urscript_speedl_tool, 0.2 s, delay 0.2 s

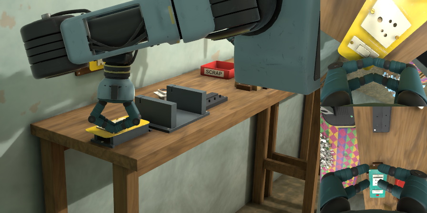R 261 292 1483, 0 100 0, -79 0 62, 14, tips 19 -15 109, 19 15 109, -19 15 109, -19 -15 110. L -103 403 1041, -5 99 -11, 100 5 -1, 0, tips 19 5 108, 19 -7 110, -19 -5 108, -19 5 108. Base. Camera 434, 0 31 95, 100 0 0

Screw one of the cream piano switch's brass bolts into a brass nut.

speedl(in_tool([0.000, 0.000, 0.000, 0.00, 0.00, 0.00]), a=5) # right
rq_move(224) # right
set_thumb([0.000, 0.000, 0.000]) # right
set_index([0.000, 0.000, 0.000]) # right
set_middle([0.000, 0.000, 0.000]) # right
set_ring([0.000, 0.000, 0.000]) # right
speedl(in_tool([0.001, -0.021, 0.002, 0.09, 0.07, 1.17]), a=5) # left
rq_move(255) # left
set_thumb([0.000, -0.005, 0.000]) # left
set_index([0.000, 0.000, 0.000]) # left
set_middle([0.000, 0.000, 0.000]) # left
set_ring([0.000, 0.000, 0.000]) # left
set_base([0.000, 0.000, 0.00])
